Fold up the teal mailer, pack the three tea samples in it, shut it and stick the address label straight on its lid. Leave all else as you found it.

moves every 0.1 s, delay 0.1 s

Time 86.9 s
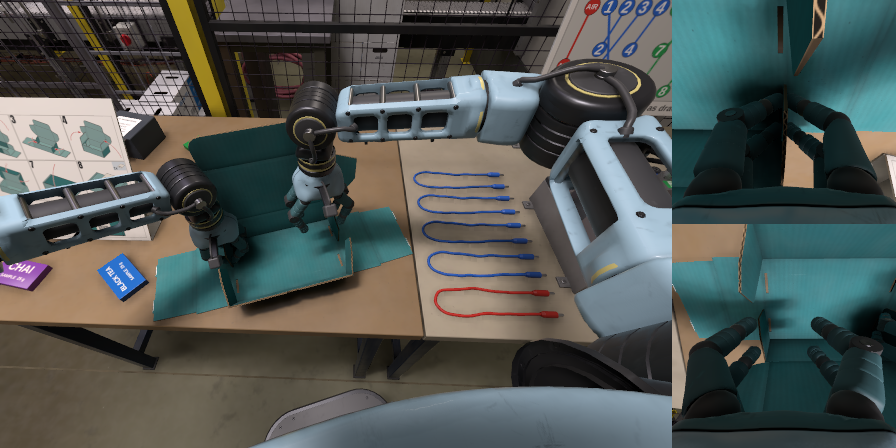C554 R494611336499600500404499471055t519464631i519536631m481536631r481464631e568547321 L442635329498600507404500471000t519507630i519494630m481492630r481506630e396555270

R522532501
R509540501
R503538501500500499500i500499500m500499500r500501500e497512501
R499530499t500504500i500494500m500494500r500506500
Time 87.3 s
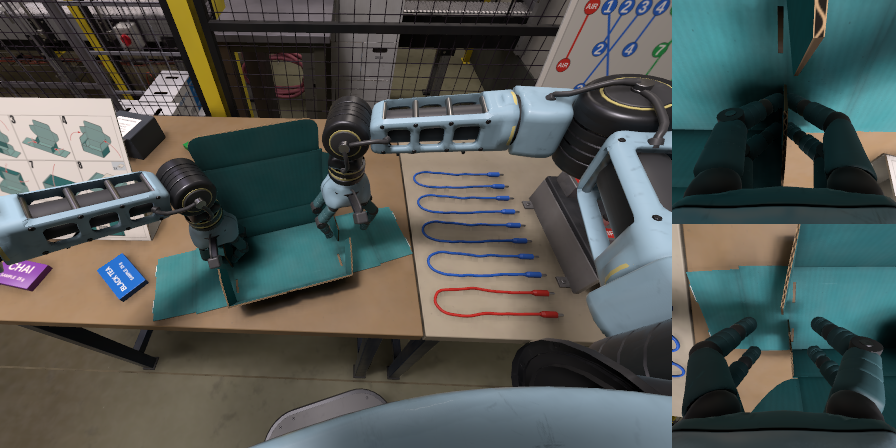C554 R504619337499600500404499471055t519464631i519536631m481536631r481464631e576550319 L442635329498600507404500471000t519507630i519494630m481492630r481506630e396555270

R497522499t500505500i500495500m500495500r500505500
R495513498t500505500i500495500m500495500r500505500
R495506499t500502500
R495502498t500505499i500492499m500492499r500508499
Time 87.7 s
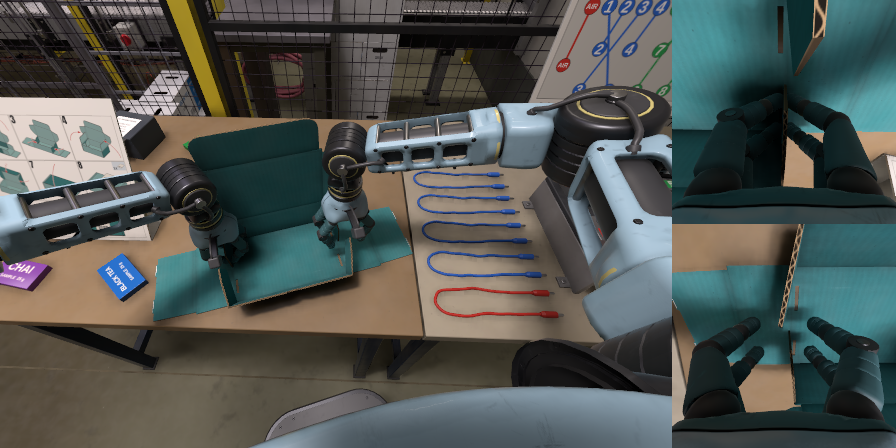C554 R503628336500600500404500471046t519469631i519531631m481531631r481469631e574553319 L442635329498600507404500471000t519507630i519494630m481492630r481506630e396555270

R495500498t500505500i500495500m500495500r500505500
R496500499t500502500i500497500
Rt500505500i500493499m500492499r500508499
R499500500t500502500i500498500m500497500r500503500
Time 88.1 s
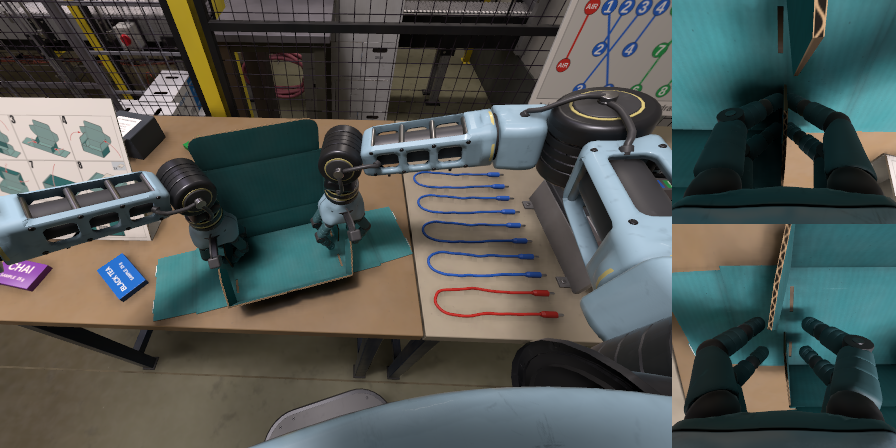C554 R502629336500600500404500471036t519473631i519526631m481526631r481474631e573553319 L442635329498600507404500471000t519507630i519494630m481492630r481506630e396555270

Rt500505499i500493498m500492498r500507498
Rt500504501i500497501m500496501r500503501
Ri500497501r500503501
Rt500504500i500498501m500497501r500502501
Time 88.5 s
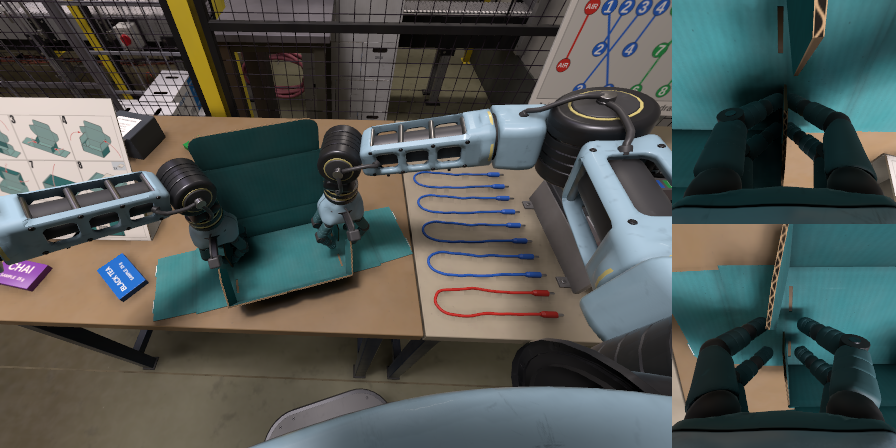C554 R501629336500600500404500471026t519478631i519521630m481519630r481480630e573553319 L442635329498600507404500471000t519507630i519494630m481492630r481506630e396555270

Rt500506499i500496500m500496500r500504500
Rt500506500i500496500m500495500r500505500
Ri500496500m500495500r500505500
Rt500504500i500496500m500495500r500504500
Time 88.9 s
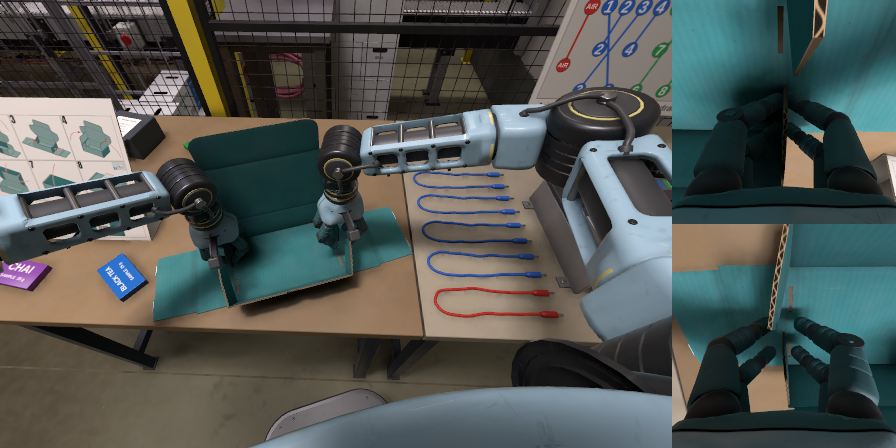C554 R501629336500600500404500471017t519483631i519517631m481515631r481483631e573553319 L442635329498600507404500471000t519507630i519494630m481492630r481506630e396555270

Rt500505500i500496500m500495500r500505500
Rt500506500i500496500m500495500r500505500
Rt500505500i500496500m500495500r500505500
Rt500506500i500496500m500495500r500505500
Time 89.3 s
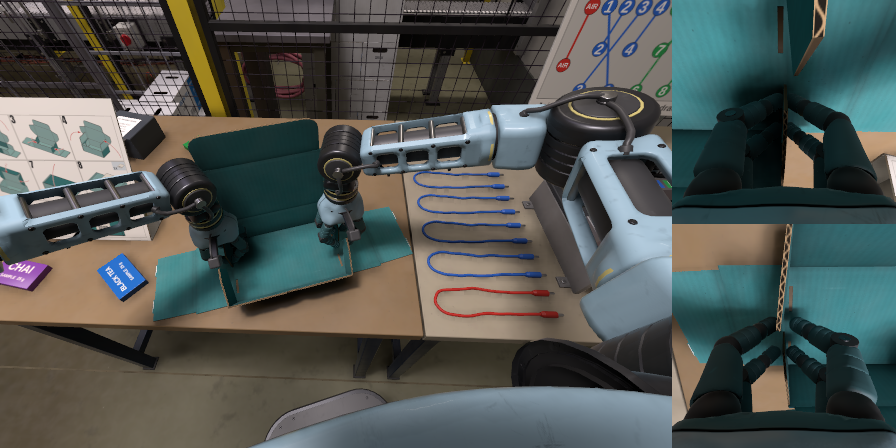C554 R501629336500600500404500471008t519489631i519513631m481510631r481489631e573553319 L442635329498600507404500471000t519507630i519494630m481492630r481506630e396555270

Rt500505500i500496500m500500499r500505500
Ri500496501r500499500
Rt500502499i500498499m500495498r500503499
Rt500505497i500493496m500489496r500508496
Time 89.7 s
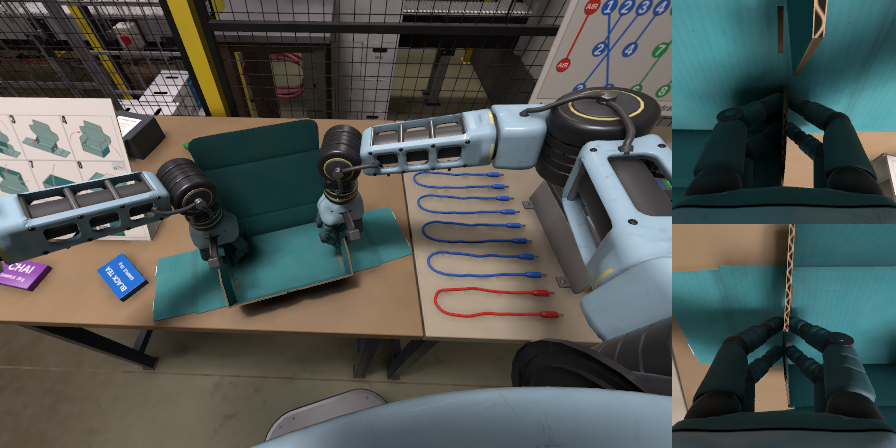C554 R501629336500600500404500471000t519494632i519510631m481509631r481492632e573553319 L442635329498600507404500471000t519507630i519494630m481492630r481506630e396555270

Rt500508495i500488494m500485494r500513494
Rt500509496i500487494m500485494r500514494
R499501500t500508496m500486494r500513494
R497505503
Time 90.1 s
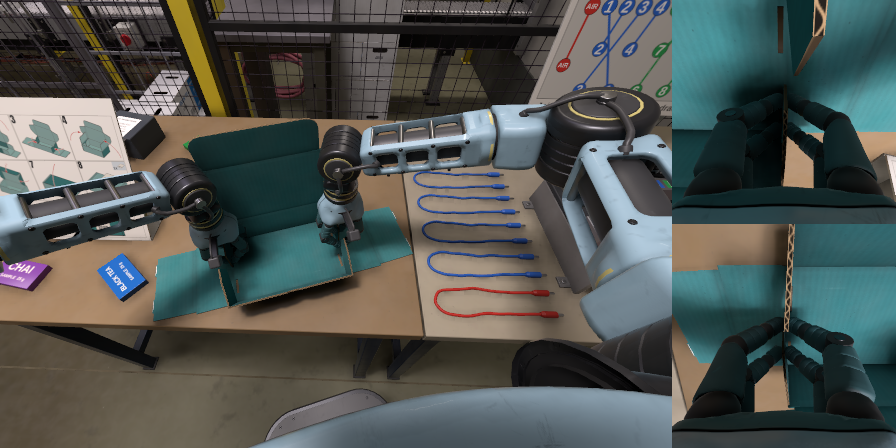C554 R501629336500600500404500471000t519495631i519509631m481507631r481493631e573553319 L442635329498600507404500471000t519507630i519494630m481492630r481506630e396555270

R494510505
R493516507m500487494
R494521508
R495524506t500507497m500490496
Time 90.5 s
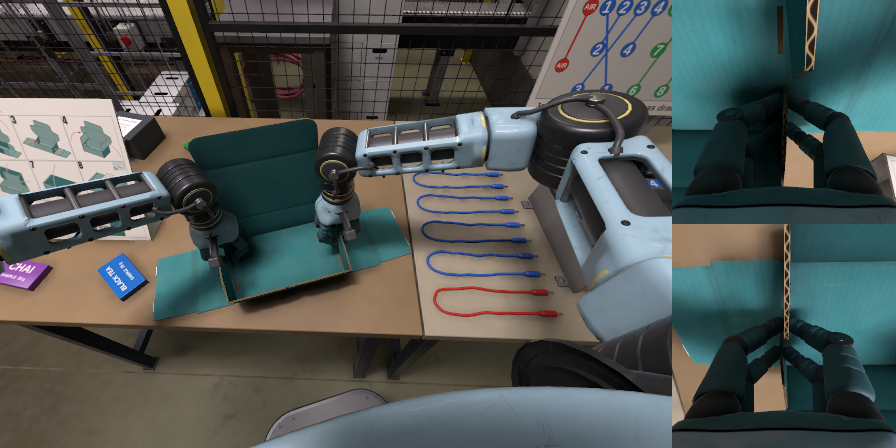C554 R500631338500600500404500471000t519495630i519509630m481504630r481491631e571554320 L441635329498600507404500471000t519507630i519494630m481492630r481506630e396555271

R496525504
R497524502
R498520500
R499514498
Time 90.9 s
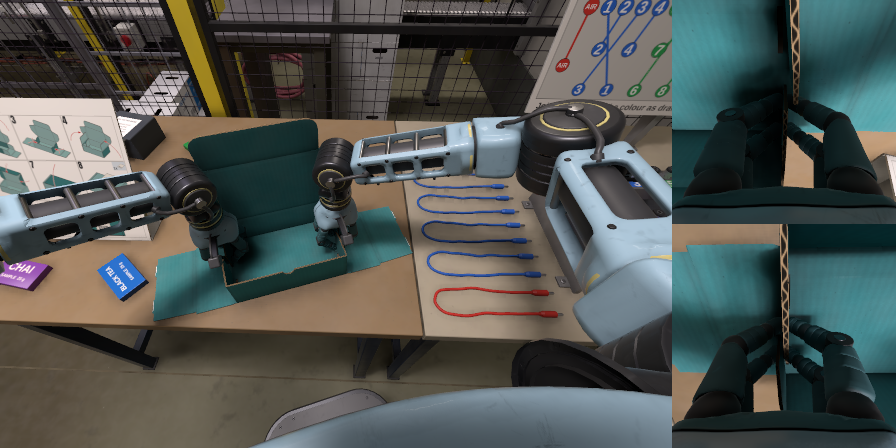C554 R499637339500600501404500471000t519495630i519509630m481504630r481490631e568558321 L441635329498600507404500471000t519507630i519494630m481492630r481506630e396555270

Ri500489495m500489495
L500510499
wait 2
Lt500497499i500505498m500505498r500495498
Lt500499500i500499500m500499500r500499500
Lt500502500i500498500m500498500r500502500
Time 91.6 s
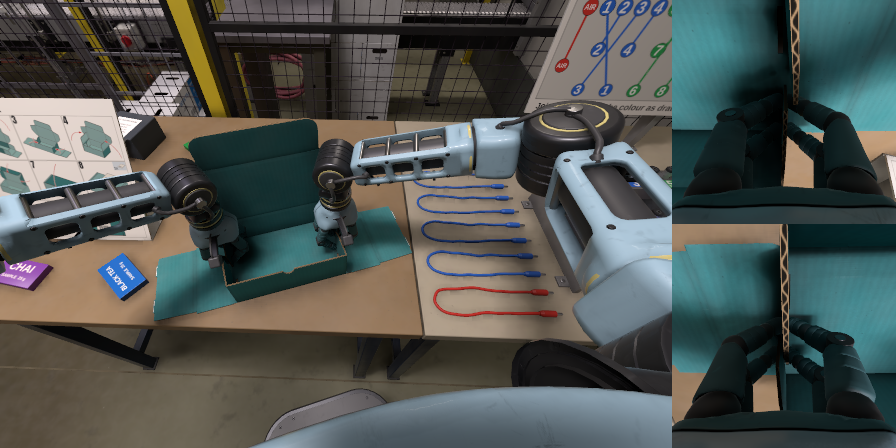C554 R499637340500600501404500471000t519495630i519509630m481504630r481490631e568558321 L441635329498600507404500471000t519508630i519494630m481492630r481506630e396555271

Lt500504500i500496500m500496500r500504500
Lt500504500
hold
Lt500504501i500496501m500499500
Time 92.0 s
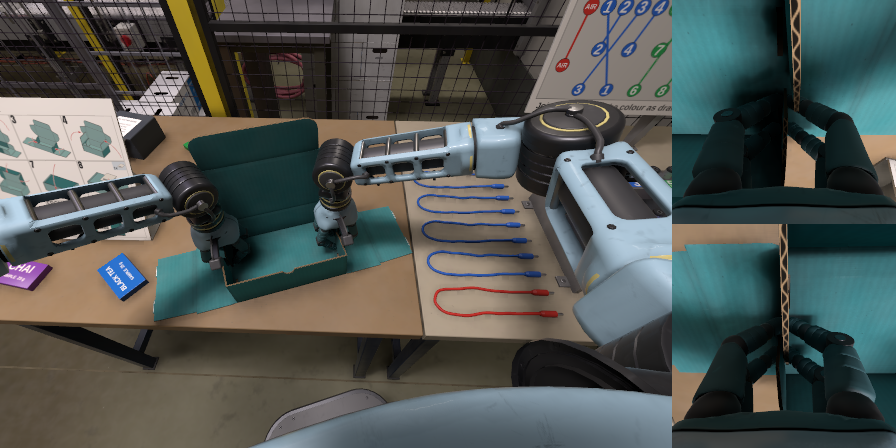C554 R499637339500600501404500471000t519495630i519509630m481504630r481490631e569558321 L442637329498600507404500471001t519509629i519492629m481489630r481510630e396555271

Lr500501500
R499513498 L500496495499500500500t500509502i500490502m500497501r500505501e499494500
L502483488497500499500t500511503i500488503m500496501r500506501
L503467481496500498500t500512502i500487502m500492501r500509501
L502454476496500496500t500505501i500494501
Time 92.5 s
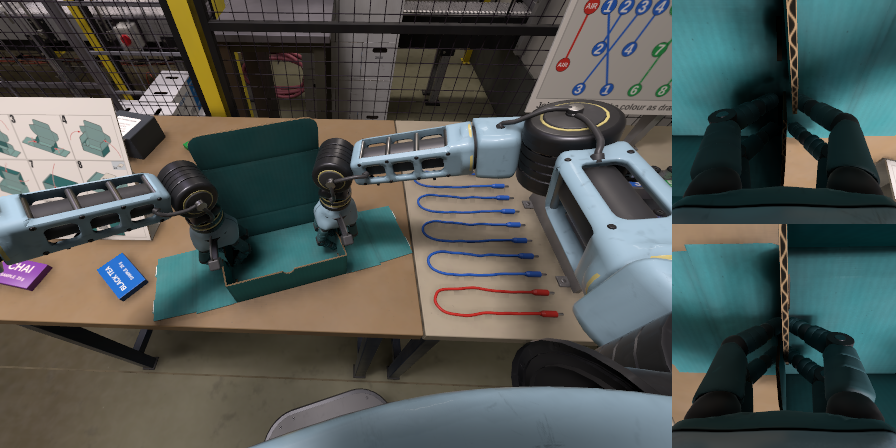C554 R499637339500600501404500471000t519495630i519509630m481504630r481490631e569557320 L442635327498600505404500471016t519517631i519485630m481486630r481514631e396553270

L495450478497501491500t500503500i500496500m500493500r500507500
L485452483500501486500
L473463488503500481500m500497500
L464478489505500479500
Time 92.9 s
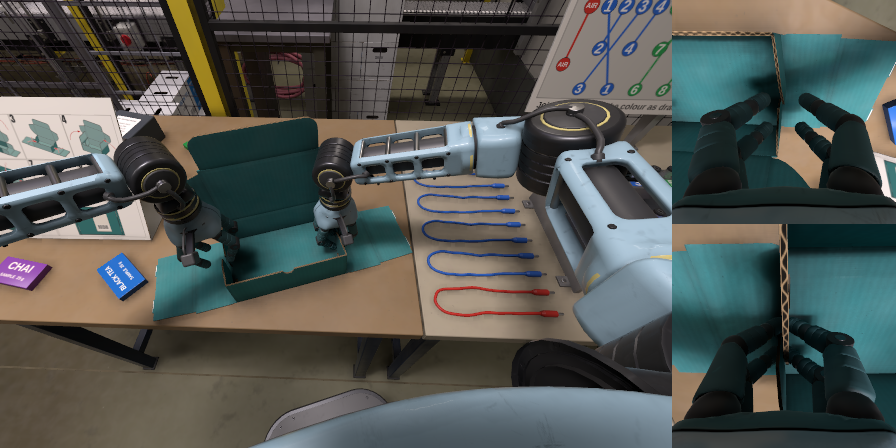C554 R499637339500600501404500471000t519495630i519509630m481504630r481490631e568557320 L441618320507600503405508471029t519523632i519478631m481479631r481522631e388547262

L461491489505500480500
L464499491505500483500
L474501493503500488500
L486501497502500493500
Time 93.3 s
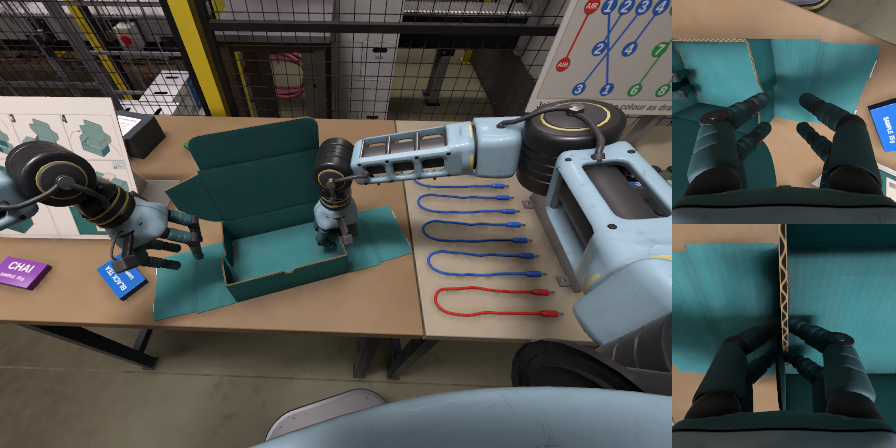C554 R499637339500600501404501471000t519495630i519509630m481504630r481490631e569557321 L430613316530595510409532472030t519523632i519477631m481477631r481523631e378550244

hold
hold
hold
hold
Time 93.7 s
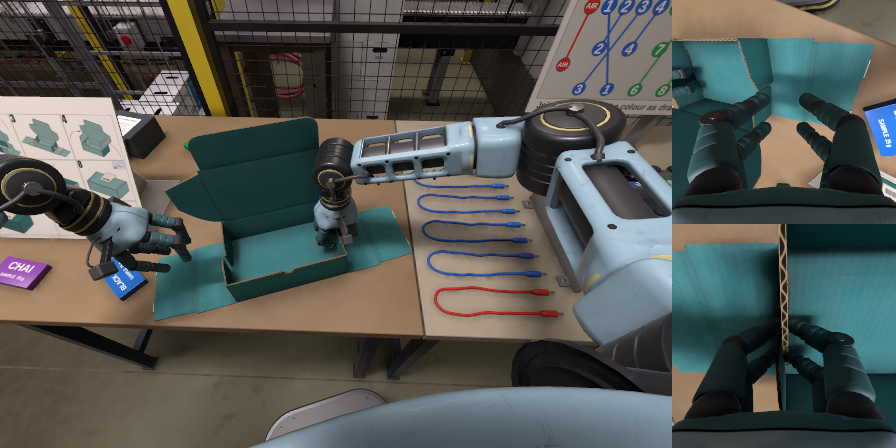C554 R499637339500600501404501471000t519495630i519509630m481504630r481490631e569557321 L426613315536593511411538473030t519523632i519477631m481477631r481523631e376551239

hold
L499501500
hold
hold
L499501501
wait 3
L490507494501500494500
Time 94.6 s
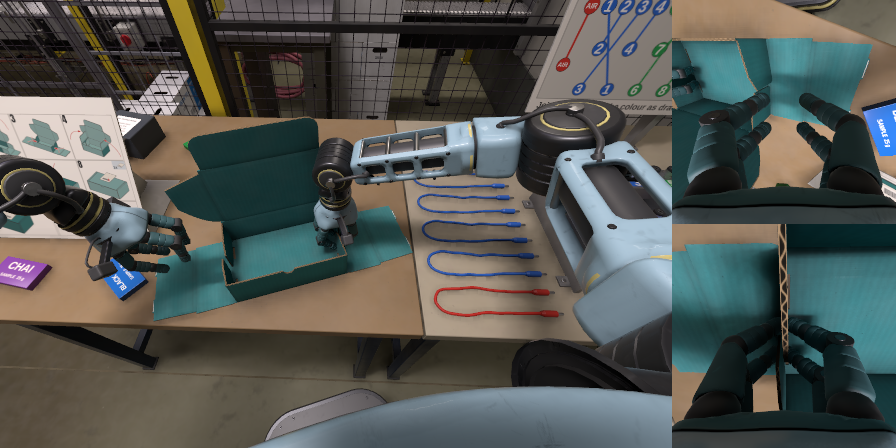C554 R499637339500600501404501471000t519495630i519509630m481504630r481490631e569557321 L426613315536593511411538473030t519523632i519477631m481477631r481523631e376551239

L480514487503500488500
L469518478504500484500
L463519472504500483500
L464521470504500486500
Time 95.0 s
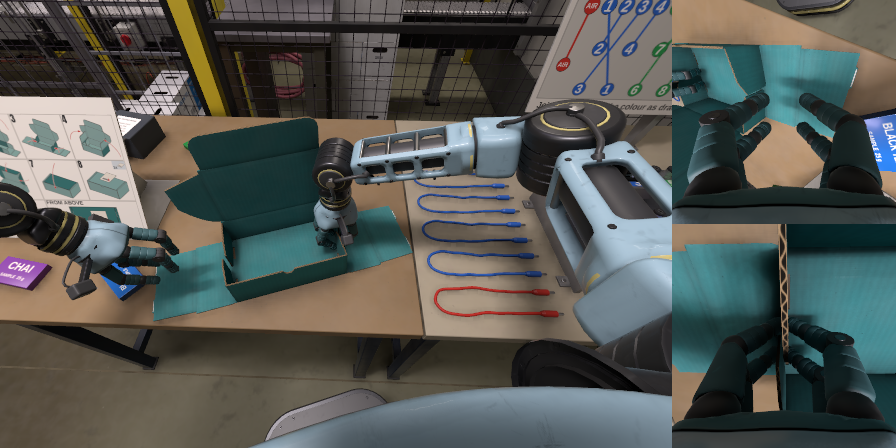C554 R499637339500600501404501471000t519495630i519509630m481504630r481490631e569557321 L419617309548587514417550475030t519523632i519477631m481477631r481523631e375553231

L469525473503500490500
L480531482502500494500
L489535491
L496531497500500498500e501505507
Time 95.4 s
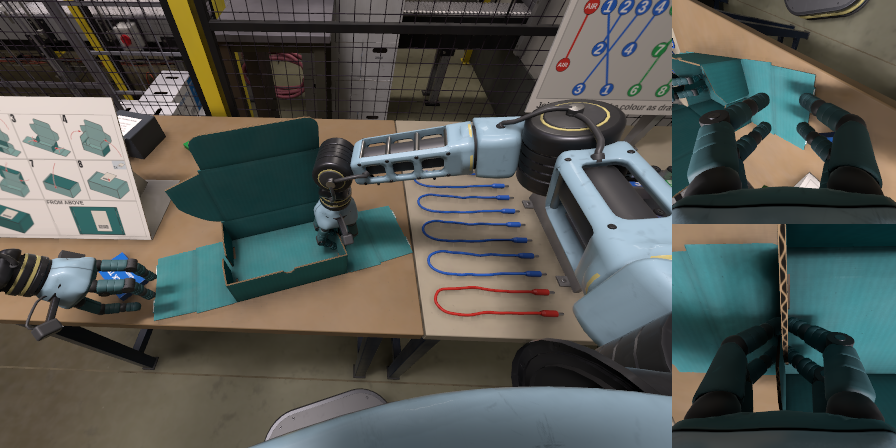C554 R499637339500600501404501471000t519495630i519509630m481504630r481490631e569558321 L410626301558579518424561477030t519523632i519477631m481477631r481523631e374555220

L500524500e501504508
L503514501e500500507
L505508502e500500504
L508503504e500500503
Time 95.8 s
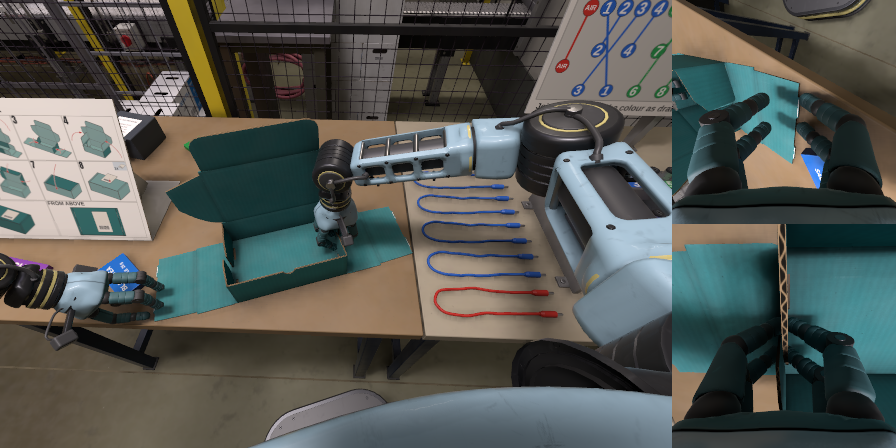C554 R499637339500600501404501471000t519495630i519509630m481504630r481490631e569557321 L410634300559578518425562477030t519523632i519477631m481477631r481523631e374557223

L511501505
L510501503
hold
L505502502
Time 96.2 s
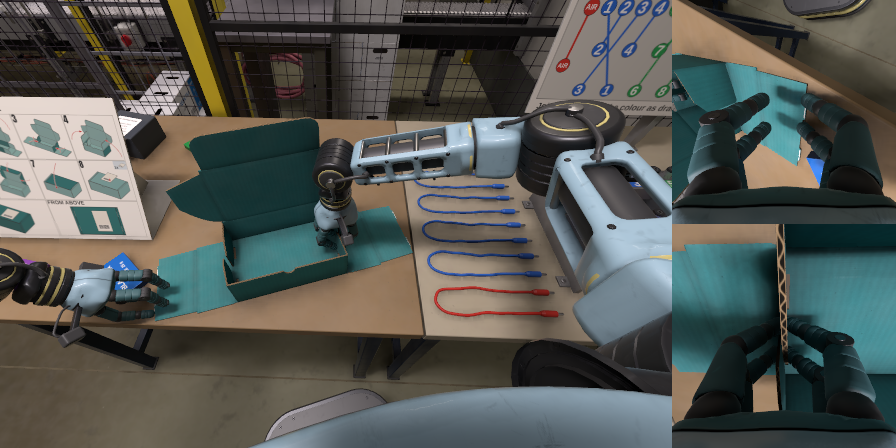C554 R499637340501600501404501471000t519495630i519509630m481504630r481490631e569558321 L412634301559579518424561477032t518525631i519477631m481477631r481523631e374557224

Lt500497499
Lt500496499
Lt500495499
L506502502
L508501503t500494500
L508498503
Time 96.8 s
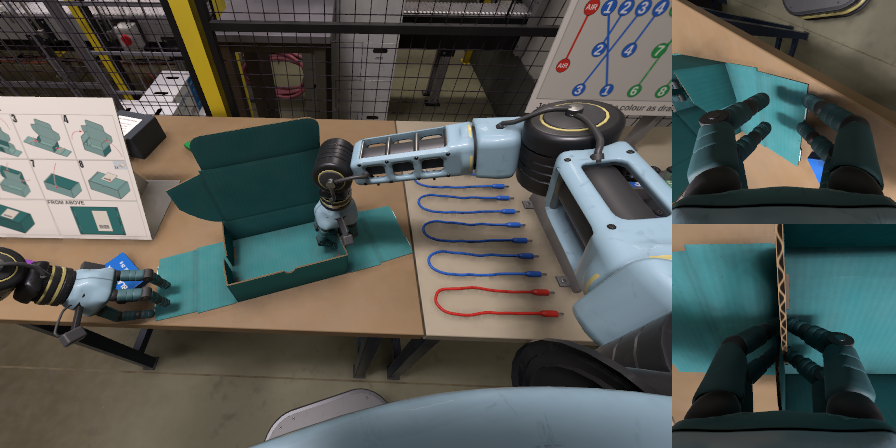C554 R500637340501600501404501471000t519495630i519509630m481504630r481490631e569558321 L413634302558579517424561477033t518526631i519477631m481477631r481523631e374557224

L508494503t500494499i500509498m500508498r500492498
L508490503r500490497
L508486504i500508498
L508484504r500496499
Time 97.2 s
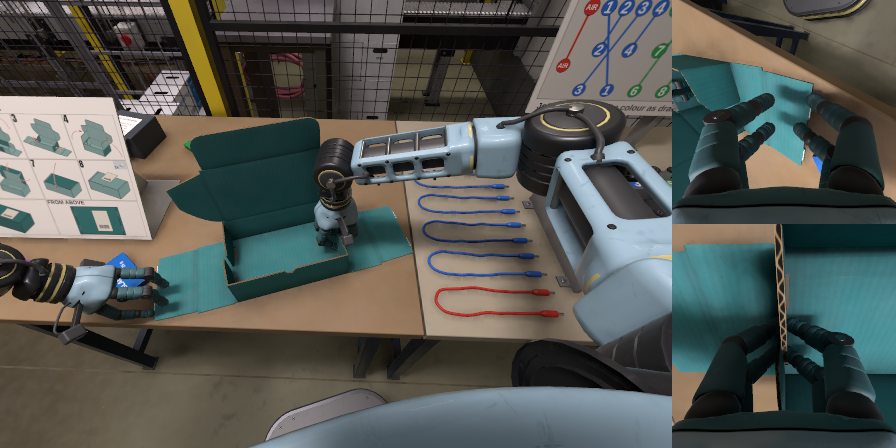C554 R500637339501600501404501471000t519495630i519509630m481504630r481490631e569558321 L414632302558580517424561477031t518531632i519484630m481483629r481517629e375557224

L510483505
L513483505500500500500
L516483506500500501500
L519484507499500503500
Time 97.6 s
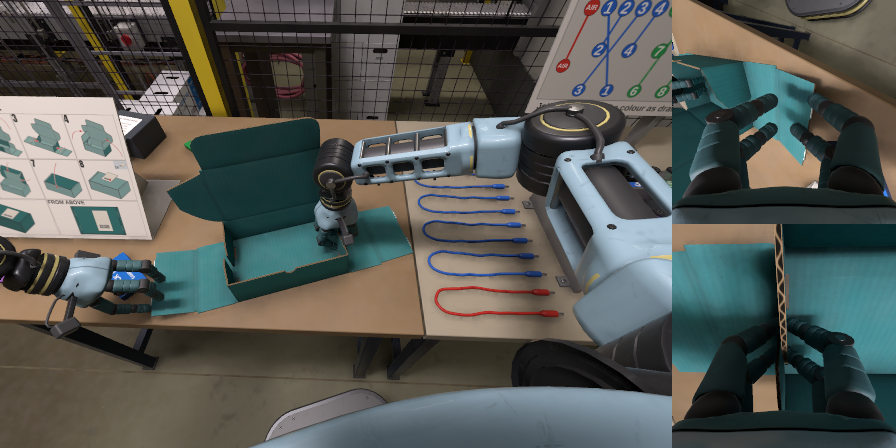C554 R500637340501600501404501471000t519495630i519509630m481504630r481490631e570558321 L415625302557580517423560476030t519532632i519486629m481485629r481515629e375555223

L521487507499500504500
L523490508498500505500t500487498m500502500r500498500
L521493507499500505500t500486498i500502499m500503499r500497499
L508494503500499501500t500486498i500504499m500504499r500496499
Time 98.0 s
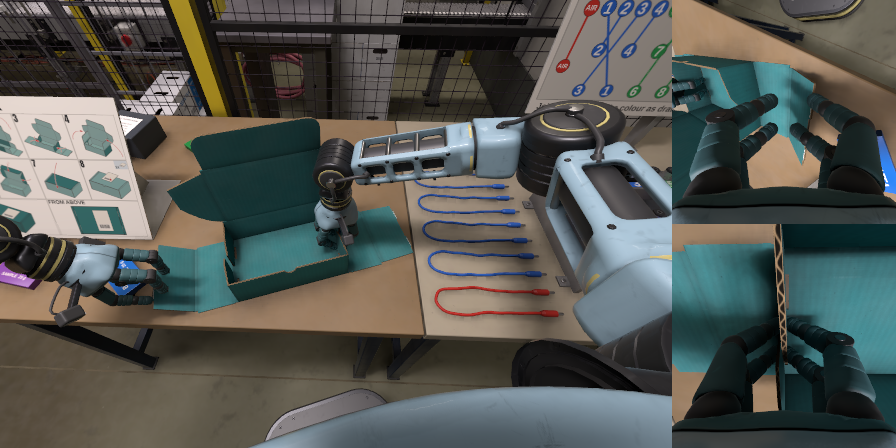C554 R500637340501600501404501471000t519495630i519509630m481504630r481490631e570558321 L420620304550585514419552475028t519530631i519486629m481486629r481514629e375554225

L491496499502499496500t500488498i500505498m500505498r500495498
L474508494503499491500t500501502i500489503m500490503r500510503
L464521491503500488500i500488503r500512503
R500513499 L469533491503500491500m500489503
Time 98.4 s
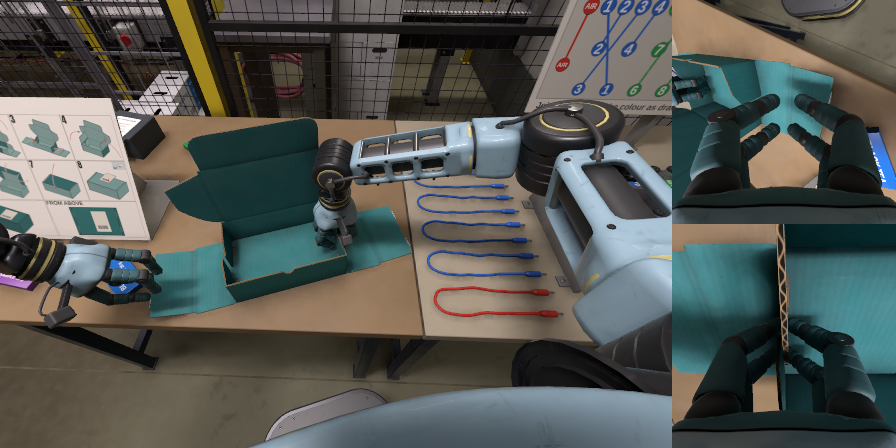C554 R499637339500600501404500471000t519495630i519509630m481504630r481490631e569558321 L416620302554583516421556476019t519520630i519485630m481485629r481515629e374553222

L480537495
L493533498
L502526501
L510516504
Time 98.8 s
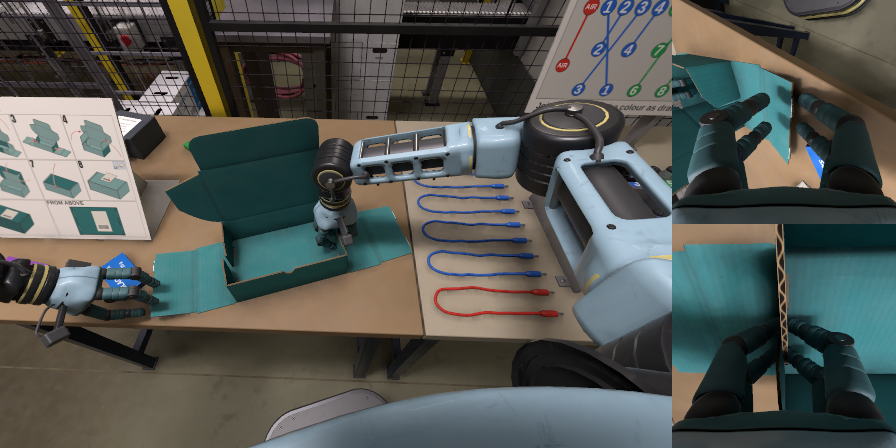C554 R499637339500600501404501471000t519495630i519509630m481504630r481490631e569558321 L409631301559579518425562477029t519523631i519478631m481478631r481523631e374556221

L514508505
L512503504
L507501503
hold
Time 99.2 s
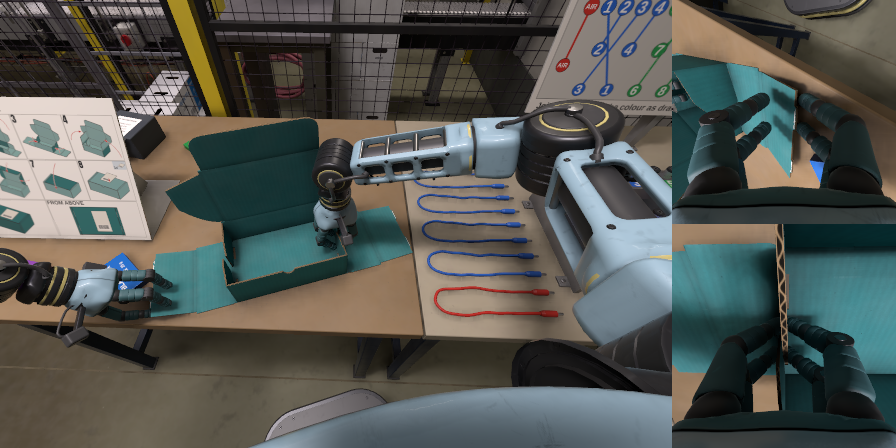C554 R499637339500600501404501471000t519495630i519509630m481504630r481490631e569558321 L413634302559579518425561477029t519523631i519477631m481477631r481523631e374558224

hold
L500500501
L501500502500500499500t500494500i500505500m500505500r500496500
L504499509500500498500
L507498517501500496500t500494500i500505500m500505500r500496500
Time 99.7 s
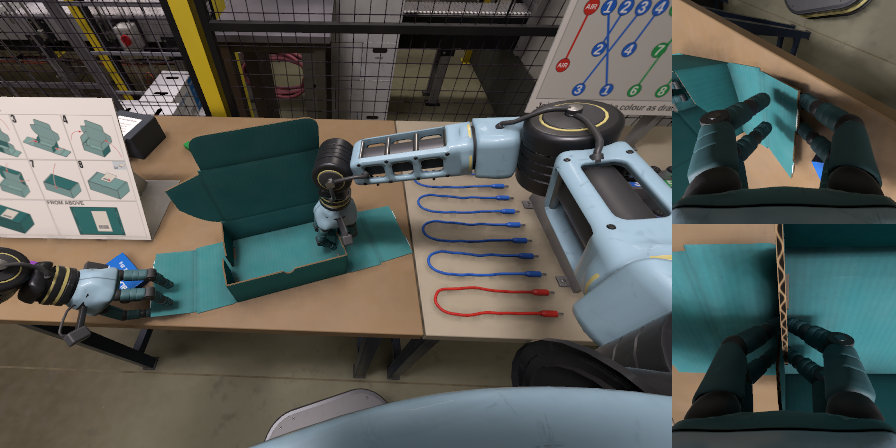C554 R499637339500600501404501471000t519495630i519509630m481504630r481490631e569558321 L414634302559579518425562477025t519520631i519479631m481479631r481522631e374558224

L505497522501500495500t500494500i500505500m500505500r500496500
L502497522501500495500t500494500i500505500m500505500r500496500
L502498516501500496500t500497500i500505500m500505500r500496500
L504499509t500501499i500505500m500505500r500496500
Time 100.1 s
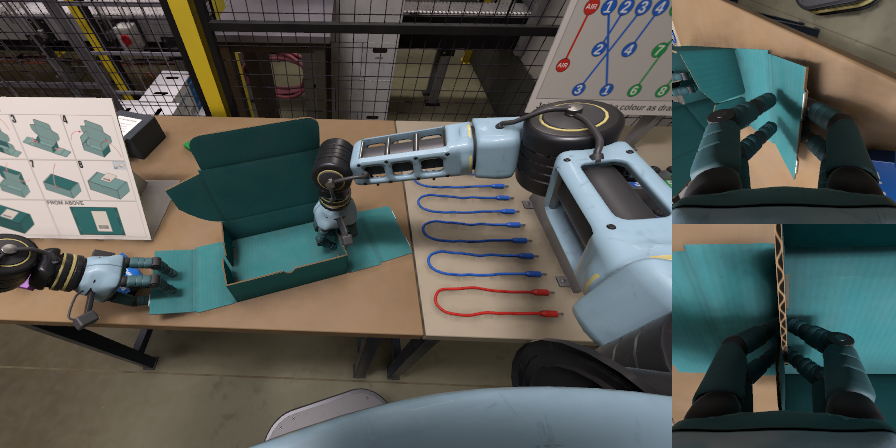C554 R499637339500600501404501471000t519495630i519509630m481504630r481490631e569558321 L415633309564575519428566478012t519513632i519485631m481485631r481517631e375559229

L504500504i500505500m500505500r500496500
L504499502i500505500m500505500r500496501
L506492503i500505500m500505500r500501500
L510483504500500501500t500501500i500505500m500505500r500501500
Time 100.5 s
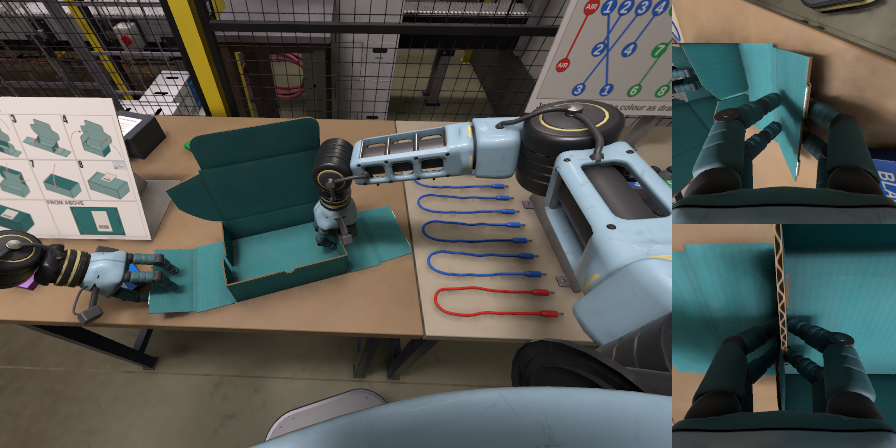C554 R499637339500600501404501471000t519495630i519509630m481504630r481490631e569558321 L416632310564574519429567478009t519515631i519491631m481491631r481514632e375560231

L514476505499500504500t500499500i500502499m500502499r500496499
L518472506497500508500t500496499i500505497m500505497r500490497e499484504
L524469508495500513500t500492498i500509495m500509495r500485495
L531466511494500518500t500493497i500510495m500510495r500485494
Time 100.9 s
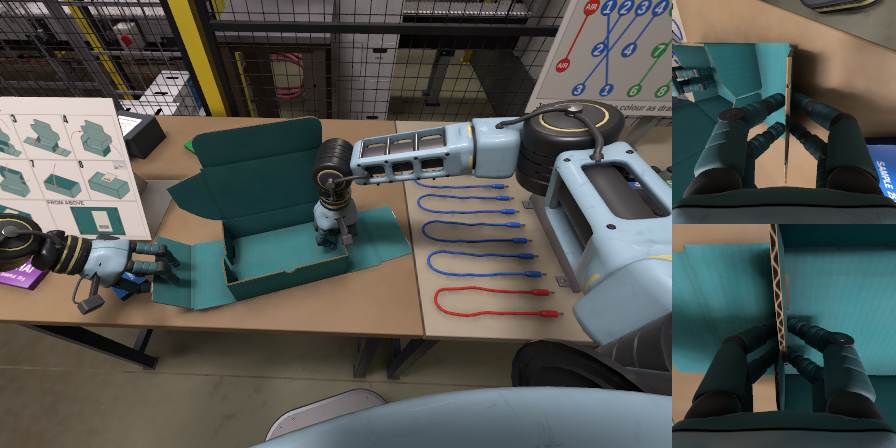C554 R499637339500600501404501471000t519495630i519509630m481504630r481490631e569558321 L421624312560578518425562477002t519513630i519495630m481495630r481512631e375557231

L539466513494500521500
L544469514494500522500
L548475515494500522500r500488495
L548482515493501521500t500496499i500509495
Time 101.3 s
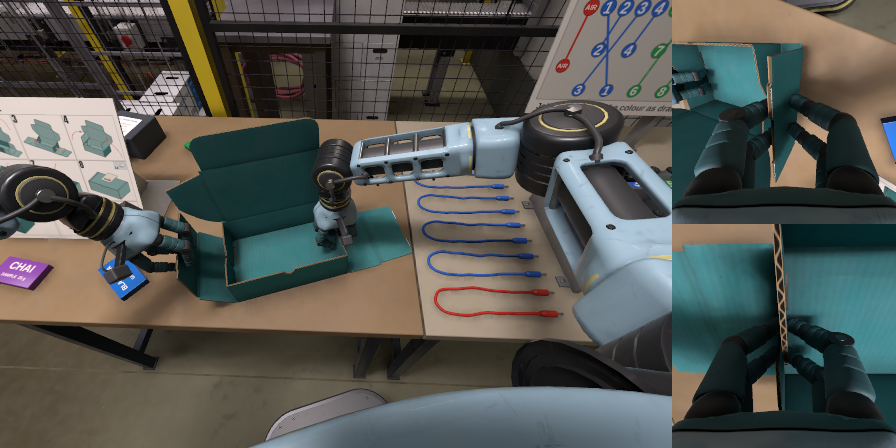C554 R499637339500600501404501471000t519495630i519509630m481503630r481490631e569558321 L433613315538592512413540473000t519512629i519496629m481496629r481512630e377550241

L547490515494501519500i500507496
L545498514495501515500
L536503511497501509500
R505502503500500500500 L489501500500499497500i500504498m500504498 B500500501
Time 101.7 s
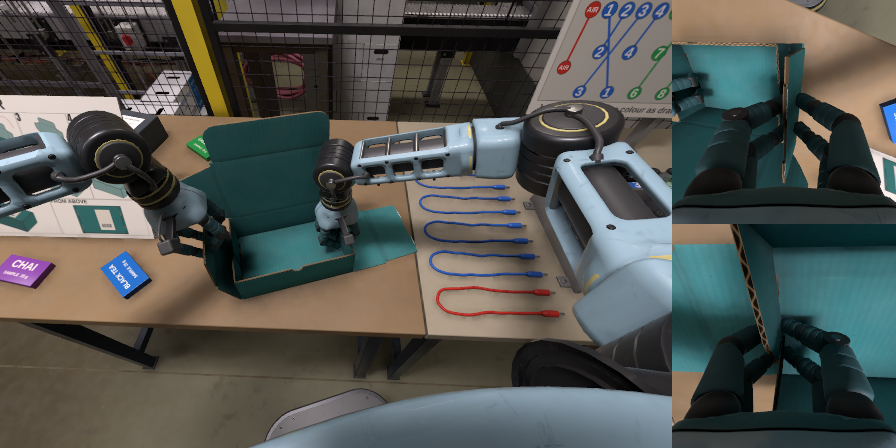C554 R500637340501600501404502471000t519489632i519504628m481505630r481491631e570558321 L447609320517598505406517471001t519517631i519500627m481500627r481517632e387543259

Li500507496m500507496
Li500509496m500509495
Li500508496
R502502500
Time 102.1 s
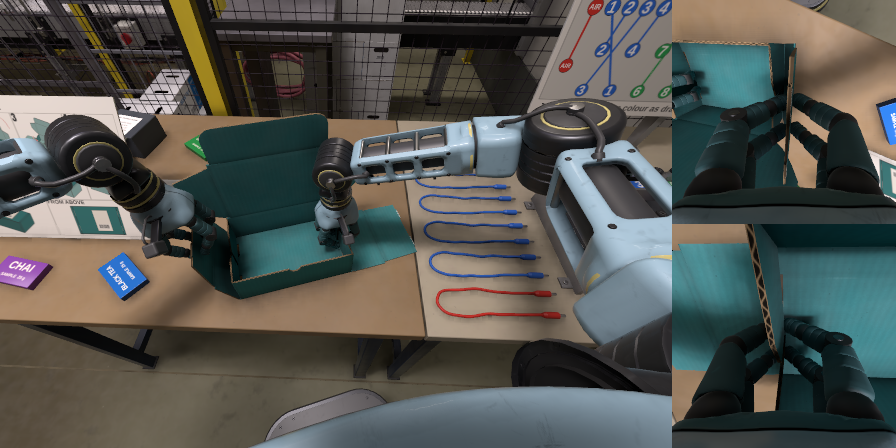C554 R501637339502600502404503471000t519492632i519506629m481505630r481491631e570557320 L441608318521598506407522470000t519515631i519499627m481499628r481514631e385544254

hold
hold
hold
R501501500498501501500
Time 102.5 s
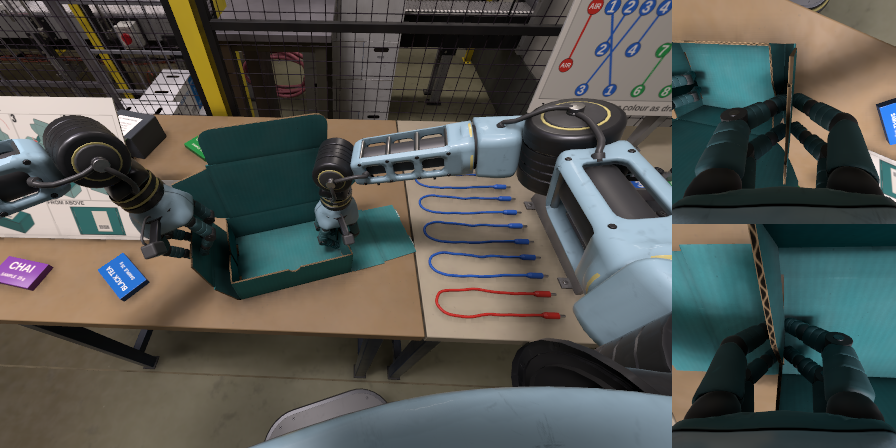C554 R500637339502600502404502471000t519492632i519506629m481505630r481491631e569557320 L440608317521598506407522470000t519515631i519499627m481499628r481514631e384544253

R503500500498501503500 Li500508496m500509495r500486495
R506500501
R508501501
R508503501t500510495m500489494r500516492
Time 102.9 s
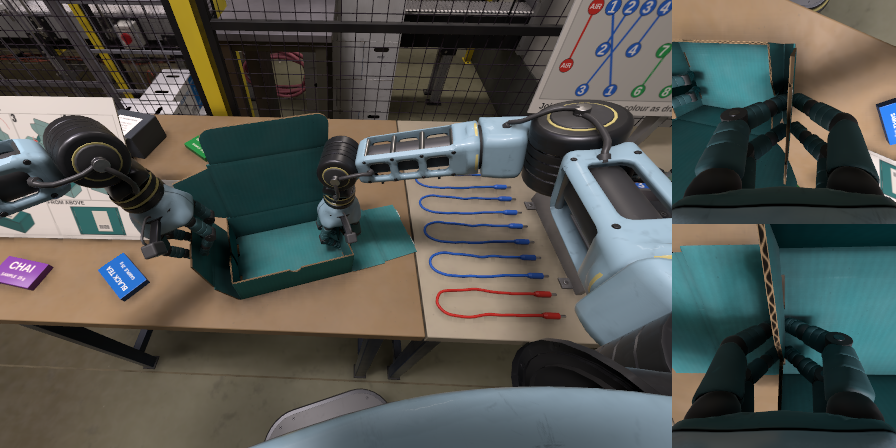C554 R501637339499600500404499472000t519492632i519507629m481505631r481491631e571557319 L441608317521598506407522470000t519515631i519499627m481499628r481514632e384544253

R506506500499500500500
R503510500 Lt500494498i500509495m500509495r500487495
R502514499
R502514499m500487494r500514494
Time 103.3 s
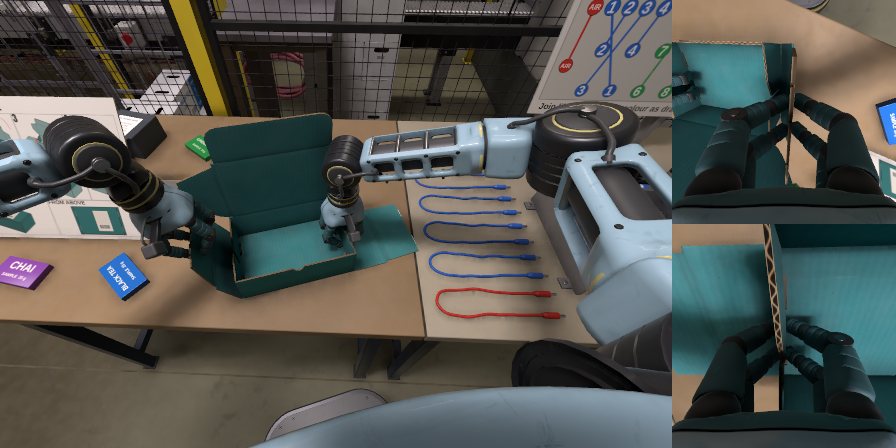C554 R503637340499600500404499472000t519494631i519508629m481506630r481492631e572558319 L440608317521598506407522470000t519515631i519500627m481499627r481514632e384544254

hold
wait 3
Lt500497499i500506497m500506497r500490496
Lt500509503i500489505m500489505r500505502
Lt500524505i500470509m500470509r500524504
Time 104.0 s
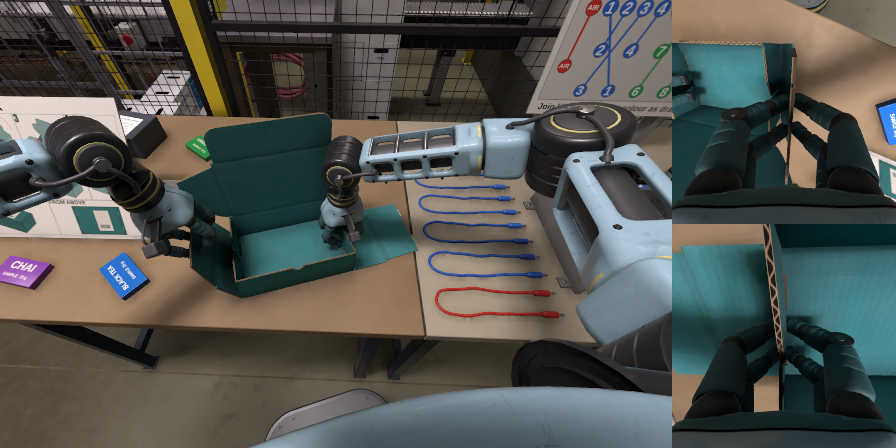C554 R502637341499600500404499472000t519494630i519508629m481506630r481492630e572558320 L440609318521598506407522470000t518515631i519500627m481499627r481514632e384544255

Lt500545501i500445506m500445506r500542501
Li500451502m500447501r500544498
Lt500524496i500465497m500462496r500531496
Lt500512497i500477495m500479495r500518496
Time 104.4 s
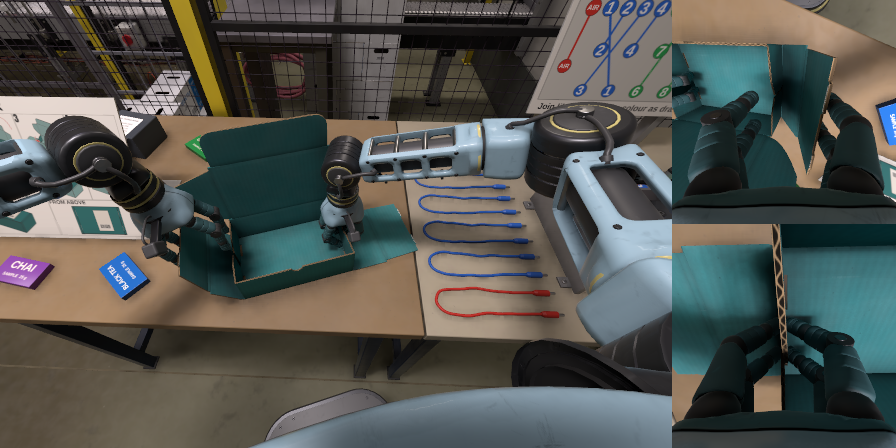C554 R502637341499600500404499472000t519494630i519508629m481506630r481492630e572558320 L440608318521598506407522470081t518554635i519457636m481455636r481548635e384544255

hold
Lt500504499m500495498
hold
L500497501t500491500i500509500m500508500r500491500
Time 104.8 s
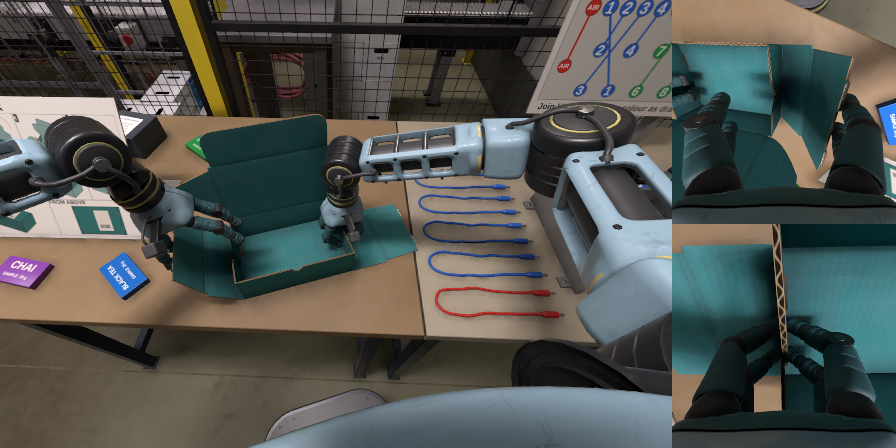C554 R502637341499600500404499472000t519494630i519508629m481506630r481492630e572558320 L440608318521598506407522470112t518566631i519435632m481435632r481566632e384544255

L500489501501501499500t500488500i500512500m500512500r500488500
L499481501501501498500m500511500
L498476501502501497500t500490499i500510499m500510499r500490499
L495477500502501495500t500489499i500510499m500510499r500490499
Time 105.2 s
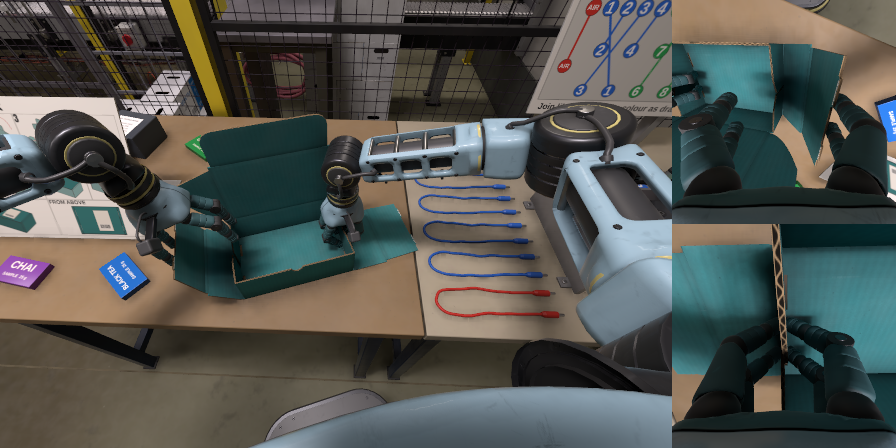C554 R502637341499600500404499472000t519494630i519508629m481506630r481492630e572558320 L440605318522597507407523471095t518555632i519445632m481445632r481556632e383543254

L490481499502501493500t500489497i500511497m500511497r500490498
L484489497502501491500t500487488i500512489m500512489r500489490
L478496495503500490500t500483482i500516484m500516484r500486485
L474502493503500489500t500486485i500515484m500515484r500484484
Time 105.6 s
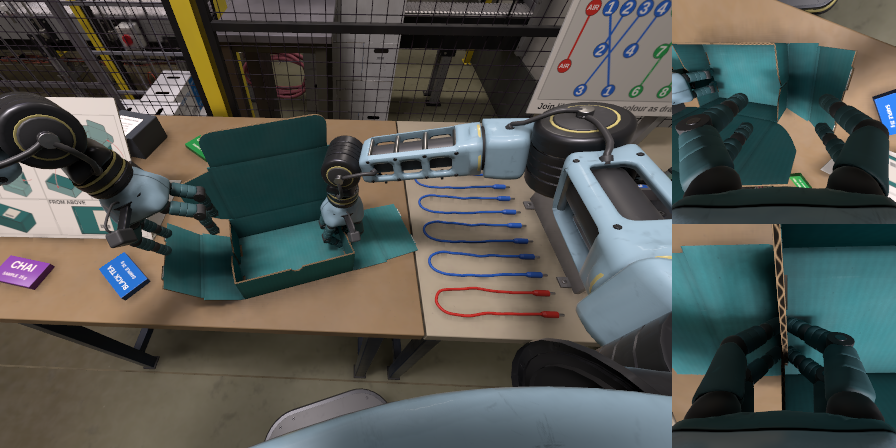C554 R502637341499600500404499472000t519494630i519508629m481506630r481492630e572558320 L437598317530595509409531473068t518541627i519457628m481457628r481544629e380543248

L471506492503500488500t500491490i500511488m500511488r500487487
L471509493503500488500t500499500i500502499m500502499r500498498
L472512493503500488500t500500499i500501498m500501498r500499498
L474515494503500488500t500499499i500501499m500501499r500499499
